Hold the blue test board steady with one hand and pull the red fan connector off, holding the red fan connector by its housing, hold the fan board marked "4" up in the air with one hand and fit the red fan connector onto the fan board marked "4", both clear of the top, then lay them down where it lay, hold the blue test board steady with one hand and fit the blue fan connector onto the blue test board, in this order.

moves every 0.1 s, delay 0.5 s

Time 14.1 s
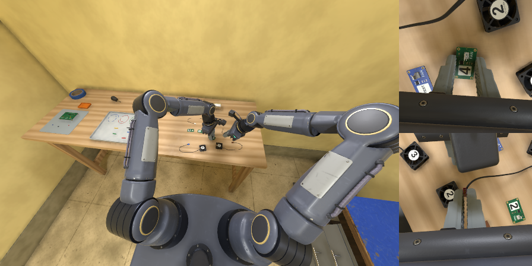C553 R535655360456586527549498587004e592556291 L519676369521597487448500414024e455578333

hold
hold
hold
R491499504500500498500 L500496498501500501500
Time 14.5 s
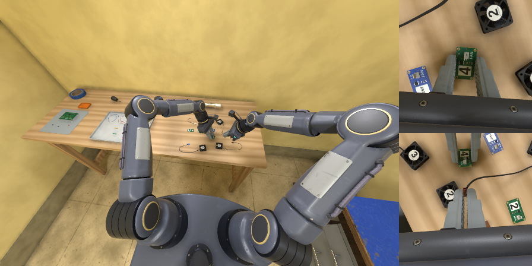C553 R535655360456586527549498587004e592556291 L519674369542587474448500414024e443587337

R482498509499500497500 L500488498502500503500
R476497512498500496500 L500481499503500505500
R477497512498500495500 L500479498504501507500
R479499511498500496500 L500480499505500508500
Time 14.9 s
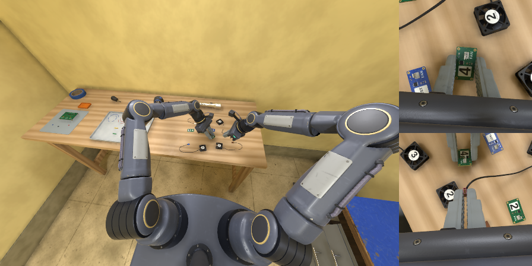C553 R535655360456586527549498587004e592556291 L519674369551580469448500414024e439592337

R482501510499500497500 L500482499505500508500
R487502507 L500488499503500506500
R492502504500500499500
R496502502
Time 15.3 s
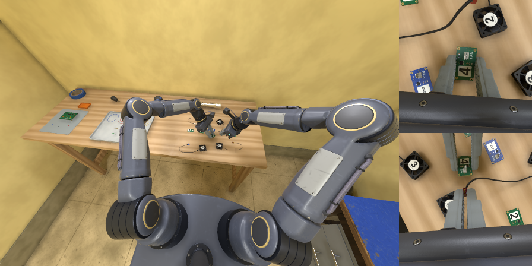C553 R529655363459588526549497587004e585555295 L519670369548583471448500414024e440587336

hold
hold
hold
R500500499501500501500
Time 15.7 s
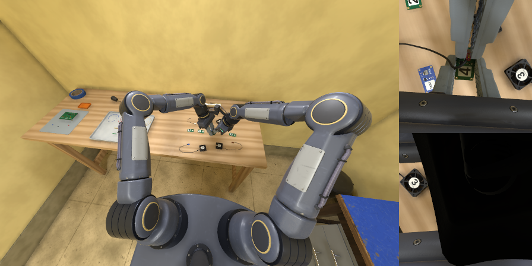C553 R521655367463590524549497587004e577556300 L519663369539589476448500414024e444579333

R500501499502500503500
R501502499502500503500
R501502498
R500503498
R500503498
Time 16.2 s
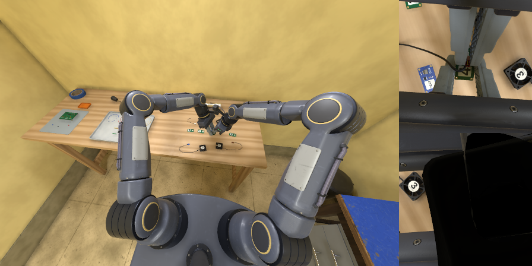C553 R520656368464590524549497587004e576556301 L519663369538589476448500414024e444578333

hold
hold
hold
R500502499
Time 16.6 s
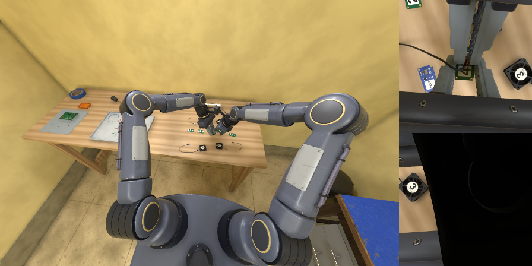C553 R520657368461588526549496587004e578557301 L519663369538589476448500414024e444579333

R501504499
R501506498501499500500
R501507498
R502508498
R502508498
